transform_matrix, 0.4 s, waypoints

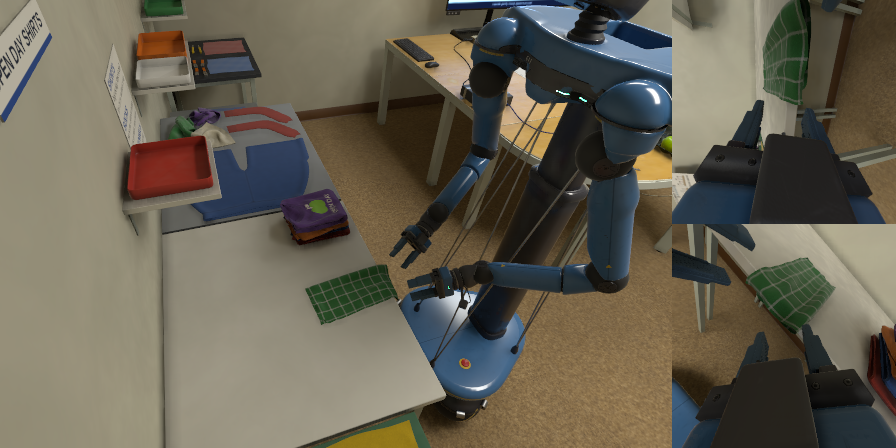R 368 -63 17, 82 42 -39, 57 -52 64, 50. L 386 75 24, 93 -21 -29, -27 12 -95, 56. Base. Camera 898 718 1023, -26 -69 -68, -95 33 3
right matrix: -0.064 0.567 0.822 0.368 0.747 -0.519 0.416 -0.063 0.662 0.640 -0.390 0.017; gripper: 0.050
left matrix: -0.237 -0.273 0.932 0.386 -0.970 0.122 -0.210 0.075 -0.056 -0.954 -0.294 0.024; gripper: 0.056
base: 0.000 0.000 0.000

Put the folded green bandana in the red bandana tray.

right matrix: -0.261 0.309 0.915 0.376 0.901 -0.262 0.346 -0.060 0.346 0.914 -0.210 0.006
left matrix: -0.199 -0.109 0.974 0.385 -0.980 0.052 -0.194 0.064 -0.030 -0.993 -0.117 0.004
